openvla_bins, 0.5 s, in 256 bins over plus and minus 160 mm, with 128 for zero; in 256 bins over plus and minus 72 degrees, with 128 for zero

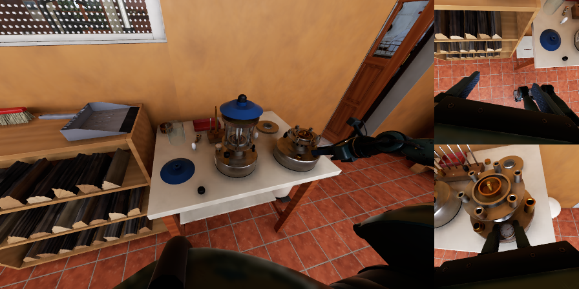R 408 26 585, -33 13 94, 89 -30 35, 28. L -437 81 212, 1 42 91, 100 2 -2, 110. Base. Camera 490, 0 -77 -64

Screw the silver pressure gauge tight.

127 128 128 128 128 128 101 128 128 128 128 128 128 255 128 128 128
